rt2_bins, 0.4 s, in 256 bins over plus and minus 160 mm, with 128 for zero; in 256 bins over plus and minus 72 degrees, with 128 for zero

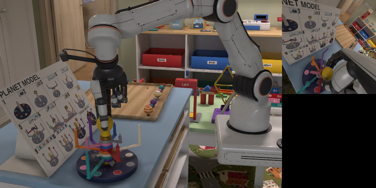R 544 357 156, -8 24 -97, 25 -94 -25, 58, tips 21 26 177, 34 106 178, 9 106 178, -14 57 94, -31 55 84. Base. Camera 268 1311 590, 16 -93 -33, -99 -16 -2

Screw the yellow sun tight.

0 129 129 128 128 128 212 147 128 128 128 128 128 128 128 128 128 128 128 128 128 128 128 128 128 128
